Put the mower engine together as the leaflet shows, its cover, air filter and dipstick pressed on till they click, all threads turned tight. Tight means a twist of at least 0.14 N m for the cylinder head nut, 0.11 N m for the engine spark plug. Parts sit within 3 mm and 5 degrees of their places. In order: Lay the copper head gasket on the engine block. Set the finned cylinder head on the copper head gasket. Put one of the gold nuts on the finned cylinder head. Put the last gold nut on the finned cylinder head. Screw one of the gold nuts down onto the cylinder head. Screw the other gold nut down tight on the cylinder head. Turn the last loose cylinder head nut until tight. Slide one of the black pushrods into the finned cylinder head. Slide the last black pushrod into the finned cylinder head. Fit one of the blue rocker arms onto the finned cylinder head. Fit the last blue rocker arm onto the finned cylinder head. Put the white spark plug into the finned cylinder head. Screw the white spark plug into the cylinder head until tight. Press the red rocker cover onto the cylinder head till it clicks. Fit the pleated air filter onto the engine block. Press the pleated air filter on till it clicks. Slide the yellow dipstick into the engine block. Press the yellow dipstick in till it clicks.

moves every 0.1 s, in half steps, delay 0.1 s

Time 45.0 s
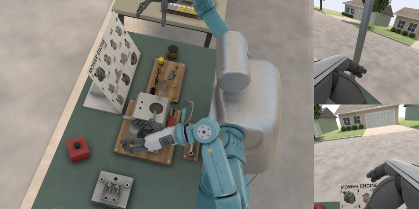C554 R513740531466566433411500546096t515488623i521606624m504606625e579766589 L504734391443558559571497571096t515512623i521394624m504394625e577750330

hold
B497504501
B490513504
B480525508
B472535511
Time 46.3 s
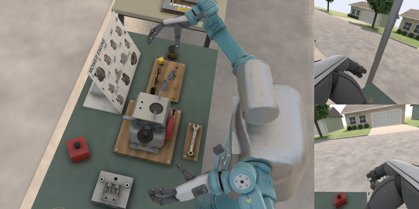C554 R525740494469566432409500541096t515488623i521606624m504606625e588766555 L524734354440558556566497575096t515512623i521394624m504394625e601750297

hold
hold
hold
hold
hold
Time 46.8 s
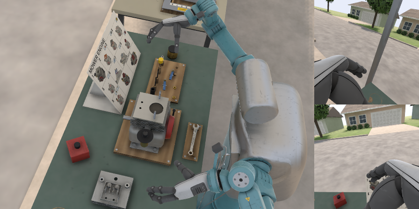C554 R525740495469566431409500541096t515488623i521606624m504606625e588766556 L524734354440558556566497575096t515512623i521394624m504394625e600750297

hold
R500500498
R502502492498496500500
R506502485496492499500
R509502480493486496500e505502503
R513504470491482496500e507500504
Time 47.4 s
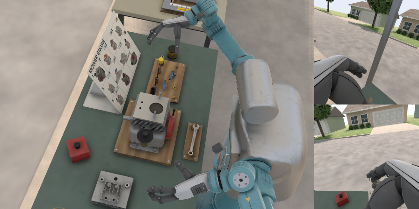C554 R526740493472565430408501538096t515488623i521606624m504606625e588767555 L524734354440558556566497575096t515512623i521394624m504394625e600750297

R519502463487480495500e505504503
R525502457483474494500e505506503
R529498454479470493500e505508503
R534492453476470490500e503508503
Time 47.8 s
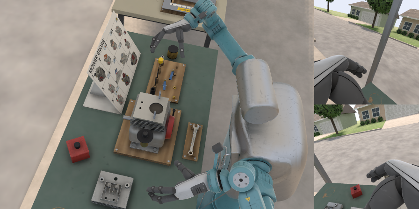C554 R531741485486559420403508523096t515488623i521606624m504606625e589767556 L524734354440558556566497575096t515512623i521394624m504394625e600750297

R539486450470468489500e505506503
R543480450466466488500e507506504
R546470455461466484500e507508504
R548460460455468481500e509506504
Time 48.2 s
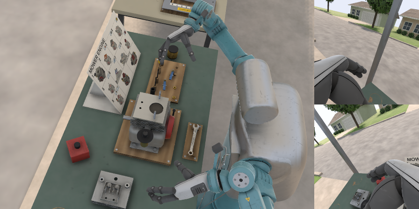C554 R540737473511540409402518496096t515488623i521606624m504606625e590768557 L524734354440558556566497575096t515512623i521394624m504394625e600750297

R547450468449470480500e509508504
R540440481444472476500e509510504
R528430494441476472500e509510504
R515424508438480467500e509508504
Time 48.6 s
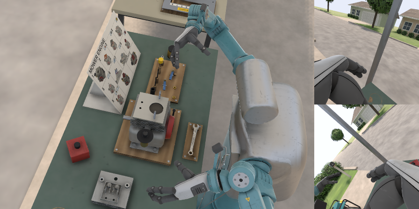C554 R551725466535502406409525466096t515488623i521606624m504606625e592770558 L524734354440558556566497575096t515512623i521394624m504394625e600750297

R499424520435484462500e511510505
R479428536434490458500e511510505
R459434550435496452500e511510505
R440444562435502446500e513510505
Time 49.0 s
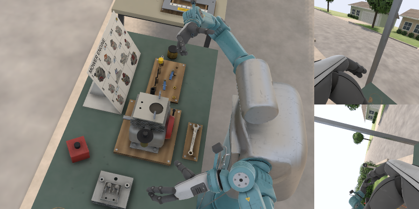C554 R551706471539449423422527444096t515488623i521606624m504606625e594772559 L524734354440558556566497575096t515512623i521394624m504394625e600750297

R422458576434506439500e515510506
R409470591434508431500e513508505
R399484608430508424500e515504506
R400500618427508419500
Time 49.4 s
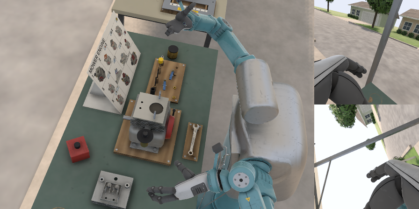C554 R533695489503409458432529432096t515488623i521606624m504606625e597774560 L524734354440558556566497575096t515512623i521394624m504394625e600750297

R405522622426506415500
R417546618424502412500
R430570605424498412500e519498507
R448590588426498415500e514498503
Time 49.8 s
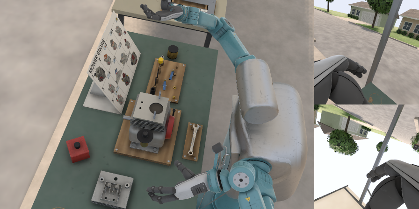C554 R510700516444418509448526419096t515488623i521606624m504606625e600774561 L524734354440558556566497575096t515512623i521394624m504394625e600750297

R467606570428496415500e514498503
R488614559428496415500e518496504
R508616545425494417500e519498505
R527610533425496418500e519498505
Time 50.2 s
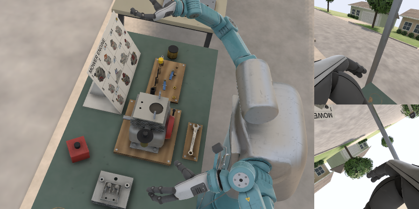C554 R501725534409481537462507408096t515488623i521606624m504606625e604774562 L524734354440558556566497575096t515512623i521394624m504394625e600750297

R544600523428498421500e519498505
R557586511433498427500e519500505
R566570501438498432500e520498503
R571554494445496436500
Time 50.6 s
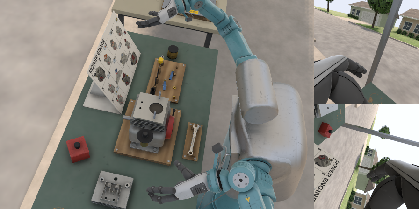C554 R510749539418552525460479411096t515488623i521606624m504606625e609774563 L524734354440558556566497575096t515512623i521394624m504394625e600750297

R574538491452496441500
R570526490459494449500
R564516490464494454500
R560508490470494460500
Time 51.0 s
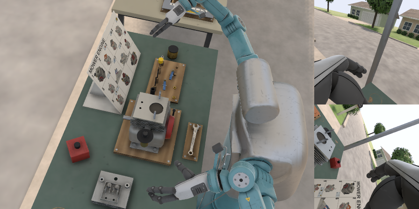C554 R527760536449586496450467420096t515488623i521606624m504606625e614772564 L524734354440558556566497575096t515512623i521394624m504394625e600750297

R553502492477494468500
R545500494481496475500e504502501
R534500496486496480500
R523500497491496486500
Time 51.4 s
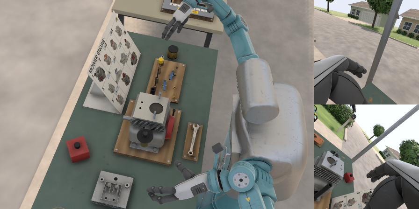C554 R540761534472593478445465424096t515488623i521606624m504606625e616772564 L524734354440558556566497575096t515512623i521394624m504394625e600750297

R515498499494498490500
hold
hold
hold
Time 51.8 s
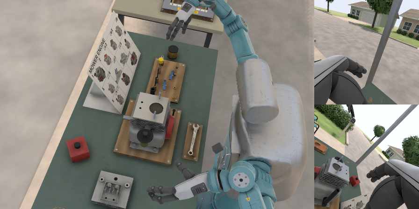C554 R544761533480594472443466425096t515488623i521606624m504606625e616772564 L524734354440558556566497575096t515512623i521394624m504394625e600750297

hold
L492514500490506500500t500498501i500502501m500502500
L483530502480512497500t500493501i500507501m500508500
L472546504470520497500t500489501i500511501m500512500
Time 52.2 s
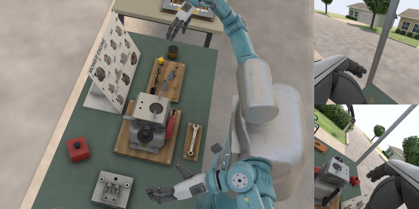C554 R544761533480594473443466425096t515488623i521606624m504606625e616772564 L523736354442561554569501573096t515511624i521396625m504395625e600751297

L468558505462526497500t500488500i500513500m500512500
L467568502456532496500t500488500i500511500m500512500
L469576501452534495500t500488500i500511500m500512500
L473580502451536497500t500488500i500511500m500512500
